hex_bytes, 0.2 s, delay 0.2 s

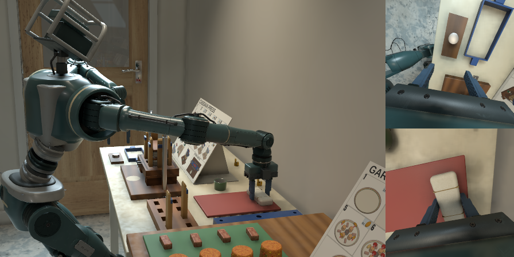R 259 632 1471, 1 100 -1, 95 -1 31, 50. L -307 548 1829, 0 100 0, 96 0 28, 72. Base. Camera 658, 1 26 97, 100 -3 0

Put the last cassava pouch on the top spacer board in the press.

8008008008008008009D89197E98CF800800800585800800800
